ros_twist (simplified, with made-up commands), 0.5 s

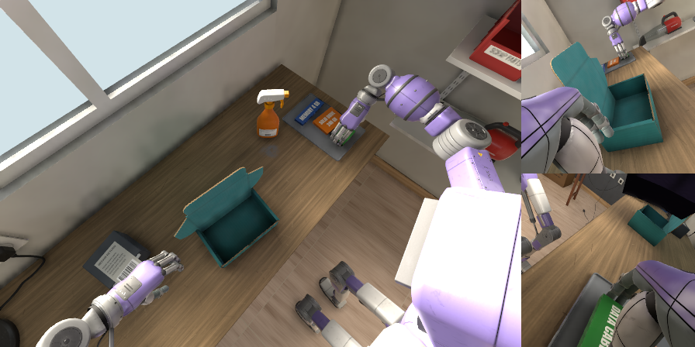R 522 -376 835, 0 0 -100, -13 99 0, 80, tips 16 0 124, 21 94 126, 4 95 125, -12 94 121. L 492 359 938, -7 -24 -97, -32 92 -21, 44, tips 15 -17 124, 21 -76 125, 4 -77 125, -12 -77 121. Base. Camera 359 191 1577, 30 -27 -92, -64 -77 1

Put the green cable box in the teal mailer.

right_twist: {linear: {x: -0.008, y: 0.135, z: 0.122}, angular: {x: 0.00, y: -0.01, z: -0.04}}
right_gripper: {position: 0.064}
right_thumb: {thumb_x: -0.001, thumb_y: 0.003, thumb_z: 0.001}
right_index: {index_x: 0.000, index_y: -0.003, index_z: 0.000}
right_middle: {middle_x: 0.000, middle_y: -0.004, middle_z: 0.002}
right_ring: {ring_x: 0.000, ring_y: 0.000, ring_z: 0.000}
left_twist: {linear: {x: 0.000, y: 0.000, z: 0.000}, angular: {x: 0.00, y: 0.00, z: 0.00}}
left_gripper: {position: 0.044}
left_thumb: {thumb_x: 0.000, thumb_y: 0.000, thumb_z: 0.000}
left_index: {index_x: 0.000, index_y: 0.000, index_z: 0.000}
left_middle: {middle_x: 0.000, middle_y: 0.000, middle_z: 0.000}
left_ring: {ring_x: 0.000, ring_y: 0.000, ring_z: 0.000}
cmd_vel: {linear: {x: 0.000, y: 0.000}, angular: {z: 0.000}}
